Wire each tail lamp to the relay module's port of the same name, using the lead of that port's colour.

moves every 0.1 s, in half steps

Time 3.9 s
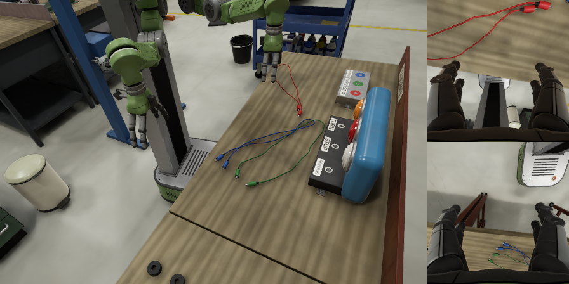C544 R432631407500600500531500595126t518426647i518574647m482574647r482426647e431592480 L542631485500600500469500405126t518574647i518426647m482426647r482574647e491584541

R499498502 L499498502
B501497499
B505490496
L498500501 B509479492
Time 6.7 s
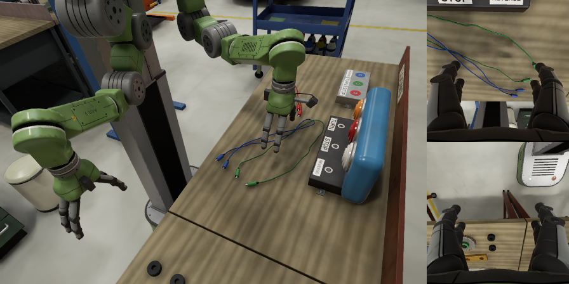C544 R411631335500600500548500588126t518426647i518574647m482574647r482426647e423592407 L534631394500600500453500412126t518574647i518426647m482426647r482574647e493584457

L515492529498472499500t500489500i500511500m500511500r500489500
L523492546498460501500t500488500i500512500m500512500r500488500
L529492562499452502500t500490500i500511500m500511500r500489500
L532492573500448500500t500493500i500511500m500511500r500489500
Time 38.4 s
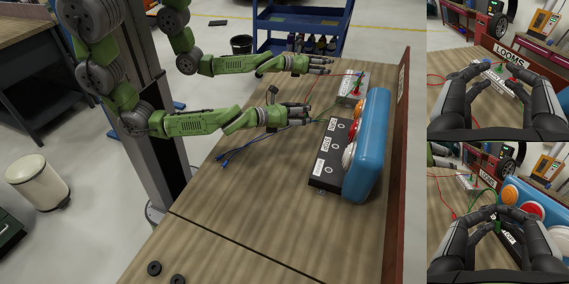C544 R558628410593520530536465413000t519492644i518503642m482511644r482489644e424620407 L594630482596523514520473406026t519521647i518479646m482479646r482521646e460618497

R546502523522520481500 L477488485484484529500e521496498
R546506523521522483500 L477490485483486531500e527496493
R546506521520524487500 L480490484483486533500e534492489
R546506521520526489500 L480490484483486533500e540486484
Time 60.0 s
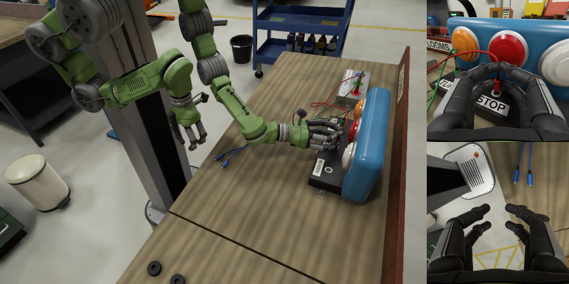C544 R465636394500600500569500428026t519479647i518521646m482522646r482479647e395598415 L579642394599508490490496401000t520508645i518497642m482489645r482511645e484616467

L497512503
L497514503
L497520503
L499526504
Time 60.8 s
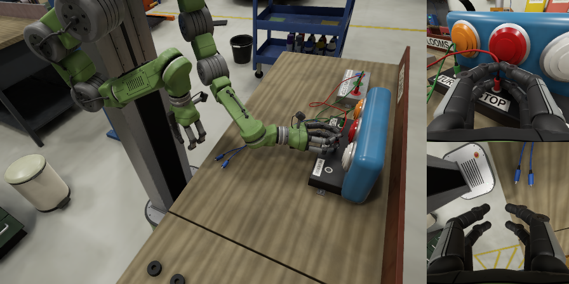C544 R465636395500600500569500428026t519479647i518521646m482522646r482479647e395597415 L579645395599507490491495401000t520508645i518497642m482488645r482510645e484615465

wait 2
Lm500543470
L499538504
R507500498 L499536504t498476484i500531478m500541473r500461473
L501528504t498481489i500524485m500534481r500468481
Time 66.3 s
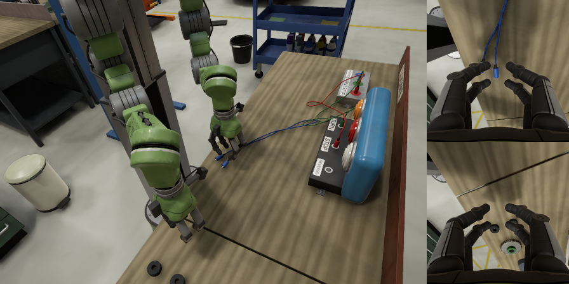C544 R466637323500600500569500428026t519479647i518521646m482522646r482479647e432595389 L494649392500600500579500439025t519521646i518479647m482479646r482521646e477612463

L499504502
hold
hold
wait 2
L501500504
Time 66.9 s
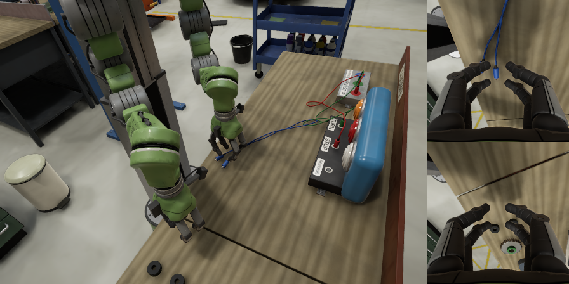C544 R466637323500600500569500428026t519479647i518521646m482522646r482479647e432595389 L494649392500600500579501439025t519521646i518479647m482479646r482521646e478612463

hold
hold
hold
L500514506498494499500
L501530511498488499500
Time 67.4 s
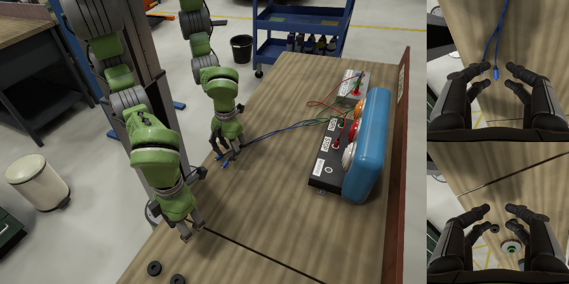C544 R466637323500600500569500428026t519479647i518521646m482522646r482479647e432595389 L495650393500600500580500440025t519521646i518479647m482479646r482521646e478613464

L502536509500490500500
L503532505500494500500
L501526504
L499520504
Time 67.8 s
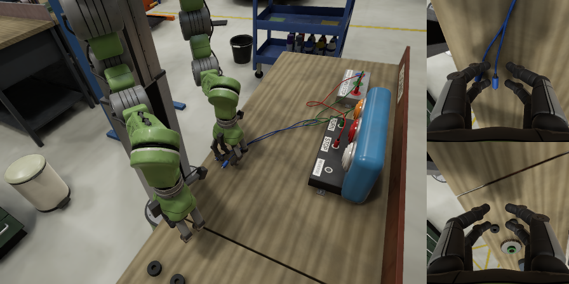C544 R466637323500600500569500428026t519479647i518521646m482522646r482479647e432595389 L495658394500600500583501444025t519521646i518479647m482479646r482521646e477616466

L499512502
L499508502
hold
hold
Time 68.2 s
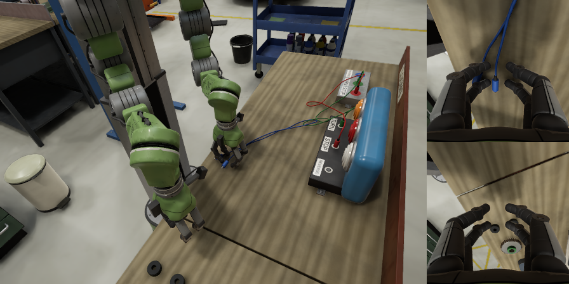C544 R466636323500600500569500428026t519479647i518521646m482522646r482479647e432595389 L495659394500600500583500444025t519521646i518479646m482479646r482521646e477616466

Li500499500
hold
L499504504t500498500i500502500m500502500r500498500
L496508505t500492500i500508500m500508500r500493500
L493510509t500497500i500503500m500503500r500497500
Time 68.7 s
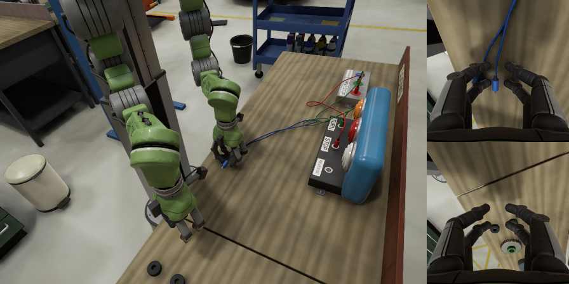C544 R466637323500600500569500428026t519479647i518521646m482522646r482479647e432595389 L495659394500600500583500444019t519517646i518482646m482482646r482518646e477616466

L493510509t500487495i500518493m500519493r500482493
Lt500476488i500534482m500534482r500467482
L498508506500500500500t500469482i500541472m500541472r500459473
Lt500477486i500532478m500538475r500462475
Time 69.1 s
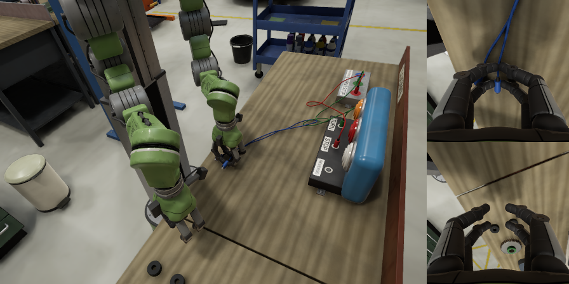C544 R466637323500600500569500428026t519479647i518521646m482522646r482479647e432595389 L494660394500600500583500444000t519508643i518495641m482489643r482511643e477617467

Lt500477486r500462475
Lm500538475
R501498504499500502500 L500498506501500498500
R509496519495500511500 L507476512496502491500
R518494538488498522500e506488524 L519448522491504481500e497500510
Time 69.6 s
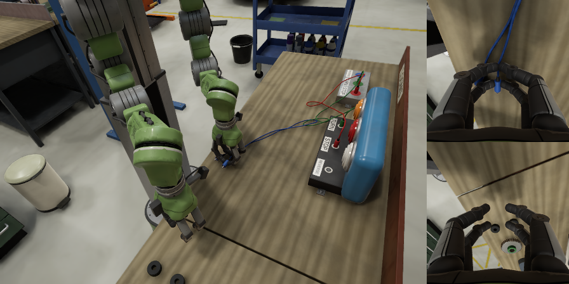C544 R467637324496600499569501428026t519479647i518521646m482522646r482479647e433595390 L495658395503600499583497444000t519508643i518495642m482489644r482511644e476617468

R529490566481496532500e503488540 L538430542488508468500e489504540
R534492586475494537500 L557426564491512458500
R539496600471494531500 L570432576494512453500
R541500607473494524500 L578442578501512452500
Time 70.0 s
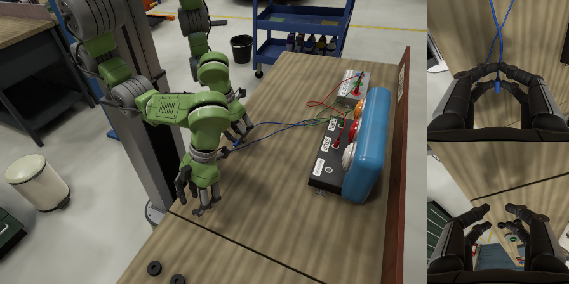C544 R474635340473594481571506430026t519479647i518521646m482522646r482479647e432594400 L507644406529595490574471439000t519508643i518495642m482489644r482511644e473618480

R540500611482496505500e478496533 L582452577507512452500
R539502615494498490500e470496527 L584458577510510451500
R539504615508502479500e470496519 L586464580514508450500e482506566
R539506615515504475500e476498512 L586468580515508452500e479500567
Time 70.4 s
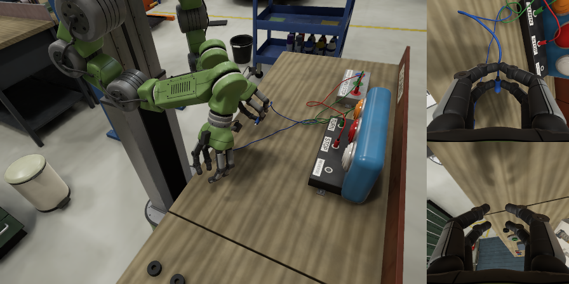C544 R483635363476593473572498431026t519479647i518521646m482522646r482479647e427593406 L526634422559581491555452432000t519508643i518495642m482489644r482511644e471620493

R541510615522506475500e481504507 L586472580517508453500e487496540
R541514615523508477500e486510505 L584476577519506455500e473500561
R543520614525508478500e491514502 L581480574518506457500e481494538
R540528609524508480500 L576482569517506461500e466492549
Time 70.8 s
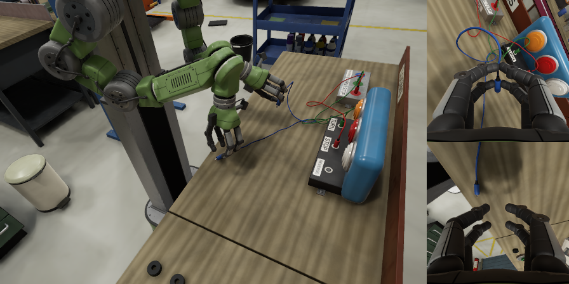C544 R492639388492599487568496427026t519479647i518521646m482522646r482479647e423594407 L545628438580560497536447423000t519508643i518495642m482489644r482511644e465620505

R533538590523508486500 L574486564519504462500
R526540570518506488500 L570488561516504463500
R515536542512504493500 L567492558515504467500
R509528521509504496500 L564492555517502469500
